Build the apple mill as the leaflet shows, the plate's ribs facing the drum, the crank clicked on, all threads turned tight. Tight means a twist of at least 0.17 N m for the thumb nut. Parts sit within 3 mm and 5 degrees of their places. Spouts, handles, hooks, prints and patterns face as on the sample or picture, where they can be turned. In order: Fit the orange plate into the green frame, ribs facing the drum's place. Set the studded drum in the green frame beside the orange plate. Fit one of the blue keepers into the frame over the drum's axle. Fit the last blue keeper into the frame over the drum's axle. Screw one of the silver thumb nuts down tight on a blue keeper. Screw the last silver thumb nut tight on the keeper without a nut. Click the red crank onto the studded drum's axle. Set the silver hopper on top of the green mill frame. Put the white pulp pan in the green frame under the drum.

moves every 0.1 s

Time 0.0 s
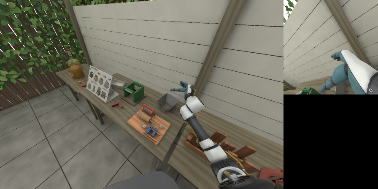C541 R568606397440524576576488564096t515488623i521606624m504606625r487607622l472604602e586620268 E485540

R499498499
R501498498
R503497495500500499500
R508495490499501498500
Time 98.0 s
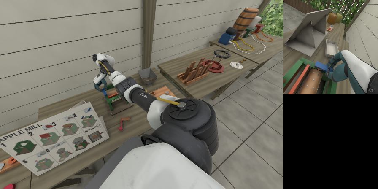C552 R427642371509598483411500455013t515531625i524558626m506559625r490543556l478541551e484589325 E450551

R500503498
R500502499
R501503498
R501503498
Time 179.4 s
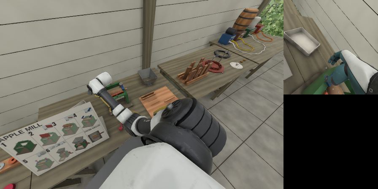C552 R424646363500600500416500554042t515518625i524575625m506575625r490540566l478539559e493621293 E450551

hold
R499497498
R498496498
R497492497
R498488497500498500500t500497500i500503500m500503500
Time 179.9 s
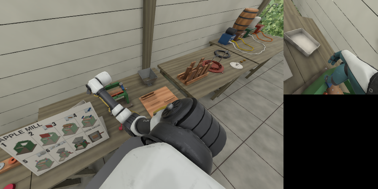C552 R423644362500600500416500554042t515518625i524575625m506575625r490540566l478539559e492621293 E450551

R499487498500494500500
R500488499500490500500
R500491499500486500500
R501494499500483500500
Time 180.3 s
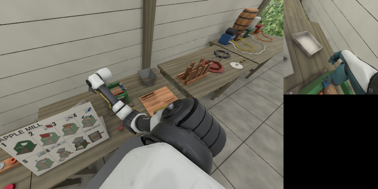C552 R423640362500600500408500539048t515515625i524578625m506578625r490540566l478539559e493619297 E450551

R502497499500481500500
R502497499500481500500
R502497499500481501500
R502498498500482501500
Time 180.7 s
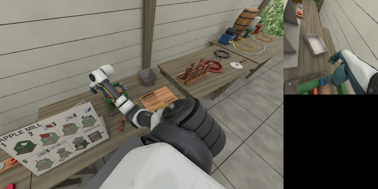C552 R424640362500600500401500512048t515515625i524578625m506578625r490540566l478539559e495617303 E450551

R502498498500482501500
R503498499500481501500
R504499500500481501500
R504500499499481502500
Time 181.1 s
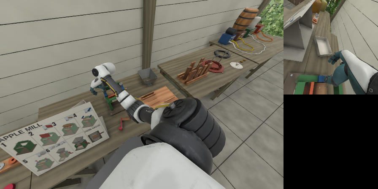C552 R425640362498600500401498485048t515515625i524578625m506578625r490540566l478539559e496615309 E450551

R504500499499482502500
R505500499499482502500
R504499499500483502500
R503499499500484501500
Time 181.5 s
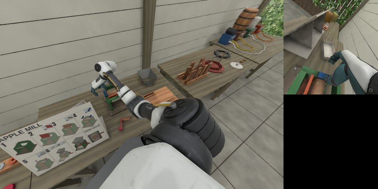C552 R426641362496600499407496463048t515515625i524578625m506578625r490540566l478539559e497611314 E450551

R502499499500488501500
R502499499500492501500
hold
R501498499500499500500
